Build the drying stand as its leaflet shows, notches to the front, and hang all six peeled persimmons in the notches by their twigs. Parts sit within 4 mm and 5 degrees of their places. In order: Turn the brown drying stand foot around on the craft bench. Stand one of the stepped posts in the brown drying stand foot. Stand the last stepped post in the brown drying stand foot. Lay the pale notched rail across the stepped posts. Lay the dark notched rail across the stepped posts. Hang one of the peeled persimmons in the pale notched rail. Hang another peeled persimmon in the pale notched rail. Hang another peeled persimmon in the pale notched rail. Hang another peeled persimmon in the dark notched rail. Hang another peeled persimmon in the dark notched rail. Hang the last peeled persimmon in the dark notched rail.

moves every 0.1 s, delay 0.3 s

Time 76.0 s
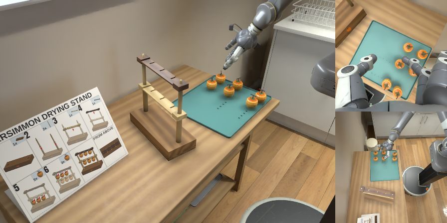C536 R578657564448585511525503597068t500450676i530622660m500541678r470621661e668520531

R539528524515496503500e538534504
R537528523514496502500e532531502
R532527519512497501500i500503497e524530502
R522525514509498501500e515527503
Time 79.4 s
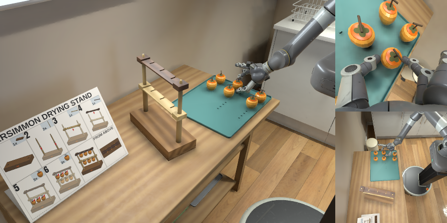C536 R600701586440573533514469594053t500461676i530625657m500537678r470622659e686565542

Rt500505499i500494505m500491498r500499501
Rt500508498i500493506m500487497r500494505
Ri500492506r500492507
Ri500492506m500488498r500491507
Rt500508499i500492506r500492505
Ri500492505r500495503
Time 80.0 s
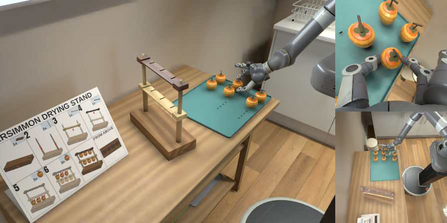C536 R600701586440573533514469594050t500462675i530618662m500535678r470617664e686565542

R500498500i500492505r500498501
R500488500i500492505r500502499
R500475500i500492505
R499462500i500492505
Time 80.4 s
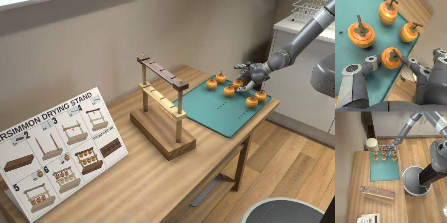C536 R600701586440573533514469594050t500462676i530609668m500535678r470605672e686565542

R494454498i500492504
R481458494500497500500
R466467490500494500500
R456477487500493500500i500498501
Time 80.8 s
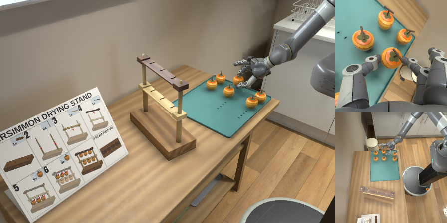C536 R599686586440573534514469594050t500462676i530599675m500535678r470607671e686551540

R452485484499493500500
R452491482500493501500
R452494481500492501500
R453497478500492500500
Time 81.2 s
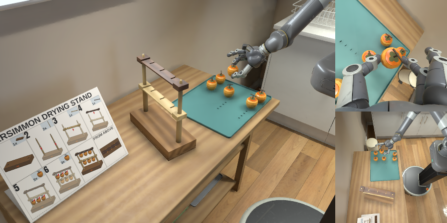C536 R581675580438573527505469595050t500462676i530595676m500535678r470608671e675542541

R453500476500493500500
R455504474500493500500e457501501
R456508473500493500500e457505500
R458511472500493500500
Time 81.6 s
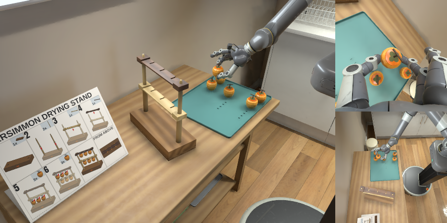C536 R563673572435573521496469595050t500462676i530595676m500535678r470608671e659541542

R461514472500493500500
R470520478500495500500
R480527486500497500500
R491530493
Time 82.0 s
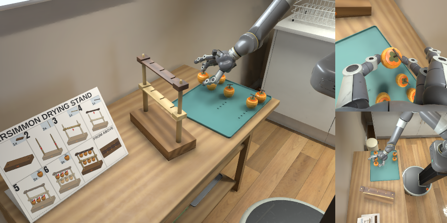C536 R543678559433573513485469594050t500462676i530595676m500535678r470608671e642545542

R498531498
R501528500
R501521500
R501511500
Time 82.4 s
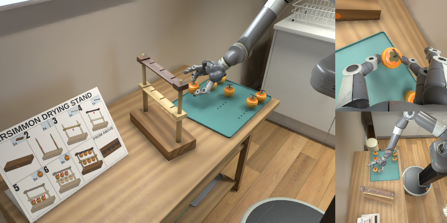C536 R536692554433573510481469593050t500462676i530595676m500535678r470608671e635557543

hold
R500500500
R500500500
hold
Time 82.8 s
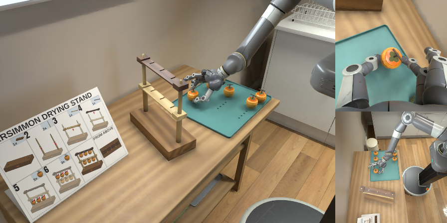C536 R536698554432573511481469593050t500462676i530595676m500535678r470608671e634563544

hold
hold
R500503500
R500507500
R500508500
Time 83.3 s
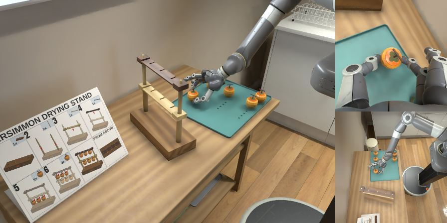C536 R536698554432573511481469593050t500462676i530595676m500535678r470608671e634563544

R500507500
hold
hold
hold
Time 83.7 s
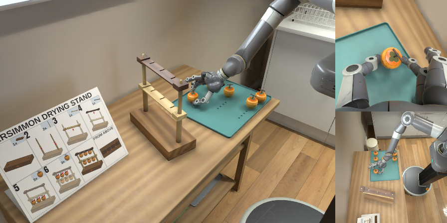C536 R536701554432573511481469593050t500463676i530595676m500535678r470608671e634566544

R500501500t500506499m500491498
Rt500502500m500497500r500501500
Rt500499500m500501500
Rt500498500m500502500
Rt500496500m500503500r500500501
Rt500495500m500504500r500498502
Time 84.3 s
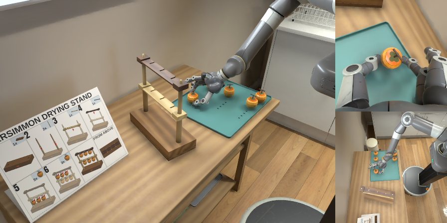C536 R536701554432573511481469593052t500462676i530595676m500536678r470607671e634567544

Rt500491500i500514492m500508500r500508495
Rt500492500i500519489r500509493
Rt500492500i500520488
Rt500493500i500517488r500511491
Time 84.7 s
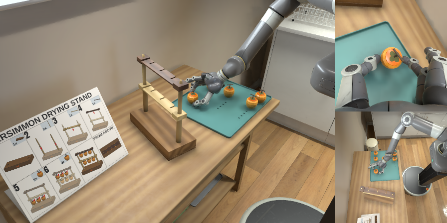C536 R536701554432573511481469593060t500458676i530597675m500541678r470608670e634567544

Rt500493500i500512491r500509493
Rt500493500r500507494
Ri500504497
R501501498500504501500
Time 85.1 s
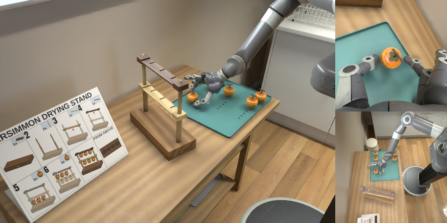C536 R536701554432573511482469593069t500454676i530621660m500545678r470621660e634567544

R501501497499508503500t500494501r500501499
R500501497499512504500
R500502498499516505500i500502498
R500502497500518506500t500498500
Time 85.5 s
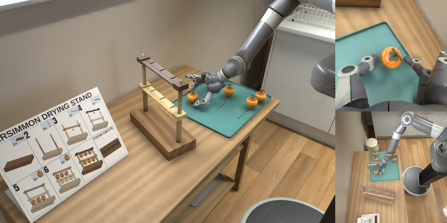C536 R536701554432572514488470595072t500451675i530623658m500546678r470624657e633566544

R501502497501519506500t500499500
R500502497501519506500t500500501
R500502497501518506500t500501500
R500502497502518506500t500501500
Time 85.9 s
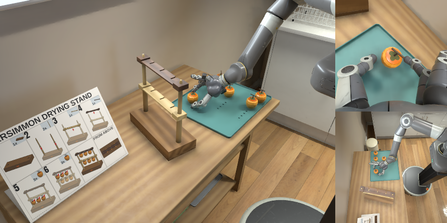C536 R536701553432565533518472594075t500448676i530623659m500546678r470624657e630569543

R500502497502519506500t500502500
R499502497503519506500t500502500
R499501497503519506500t500502500
R499501497503519506500t500502500e496534493
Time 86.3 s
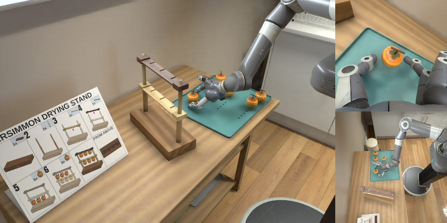C536 R536702552438559552545473585073t500450676i530623659m500546678r470624657e629578543

R498501498504518505500
R498501497505518505500
R498501497505519505500
R498502496504518504500
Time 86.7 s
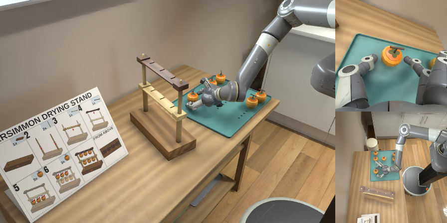C536 R536702551450552570569475568071t500451676i530623659m500546678r470624657e628592540

R497502497504517504500e487533482
R498501498504513503500e484520485
R498500498503508502500e486511489
R499499499502505501500
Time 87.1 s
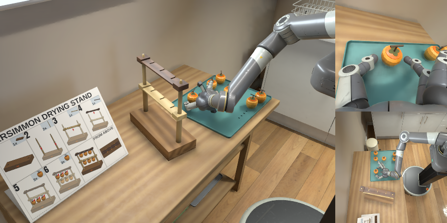C536 R535702550467545583585476547071t500452676i530623659m500546678r470624657e625608533

hold
hold
hold
R501499500e496496501
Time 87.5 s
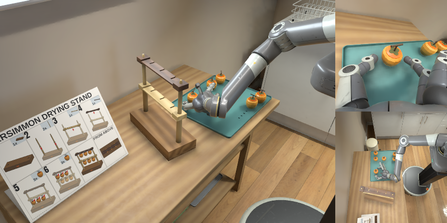C536 R535702550472543586588476541071t500452676i530623659m500546678r470624657e621612530

R501498500501501501500e494494501
hold
hold
hold
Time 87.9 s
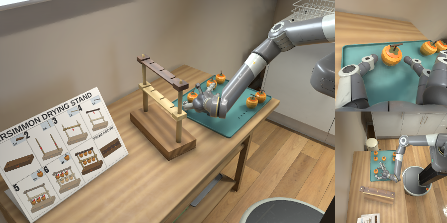C536 R535702550472542586589477540071t500452676i530623659m500546678r470624657e620610531

Rt500505500i500502498m500495500
hold
Rt500505500m500495500
Rt500505500m500495500
Rt500506500m500495500
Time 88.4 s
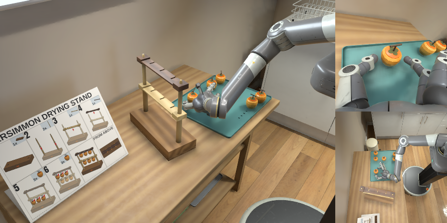C536 R535702550472542586589477540068t500453676i530622659m500544678r470624657e619610531

Rm500495500
Rt500506500m500495500
Rt500506500m500495500
Rt500506500m500499500
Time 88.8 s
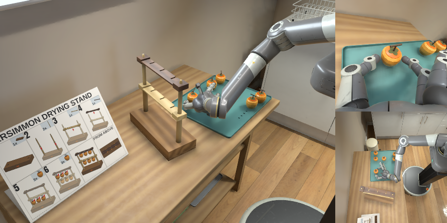C536 R535702550472542586589477540056t500459676i530622660m500538678r470624657e619610531

Rt500502499m500497499
Rt500504499i500501499m500491498r500497503
Rt500507498i500496503m500486497r500493506
Rt500508498i500493506m500486497
